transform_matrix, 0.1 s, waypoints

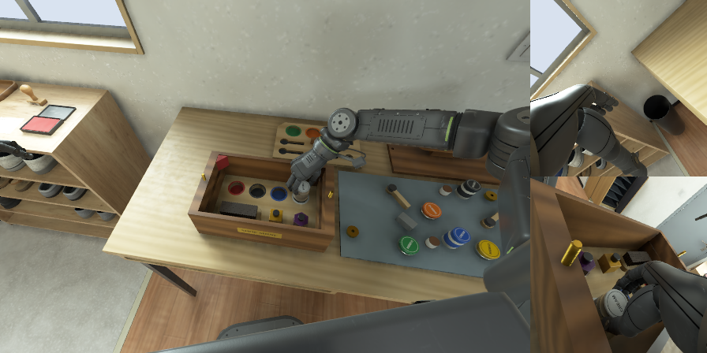R 461 -166 949, 0 0 -100, -29 96 0, 33, tips 13 17 104, 20 63 105, 5 63 105, -8 35 47, -18 35 43. L 500 480 1091, 0 0 -100, -97 26 0, 81, tips 13 10 103, 18 -89 104, 3 -90 105, -11 -90 102, -24 -88 86. Base. Head -9 54. Camera 126 -10 1494, 57 -9 -81, -15 -99 0
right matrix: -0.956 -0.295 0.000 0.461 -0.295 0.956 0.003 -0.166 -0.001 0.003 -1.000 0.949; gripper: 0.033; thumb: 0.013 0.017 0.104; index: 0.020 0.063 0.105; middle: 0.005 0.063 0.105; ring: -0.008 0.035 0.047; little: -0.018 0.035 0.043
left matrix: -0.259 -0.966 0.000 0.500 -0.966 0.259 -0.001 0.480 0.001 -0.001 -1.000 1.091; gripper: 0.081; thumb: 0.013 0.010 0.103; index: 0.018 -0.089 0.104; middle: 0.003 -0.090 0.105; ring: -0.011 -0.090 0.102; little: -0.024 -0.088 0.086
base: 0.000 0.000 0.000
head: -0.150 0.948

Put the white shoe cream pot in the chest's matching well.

right matrix: -0.956 -0.295 0.000 0.460 -0.295 0.956 0.003 -0.168 -0.001 0.003 -1.000 0.943; gripper: 0.019; thumb: 0.014 0.034 0.100; index: 0.019 0.053 0.104; middle: 0.005 0.054 0.103; ring: -0.008 0.034 0.049
left matrix: -0.247 -0.969 -0.002 0.500 -0.969 0.246 0.003 0.479 -0.002 0.003 -1.000 1.091
base: 0.001 0.000 0.000
head: -0.147 0.947
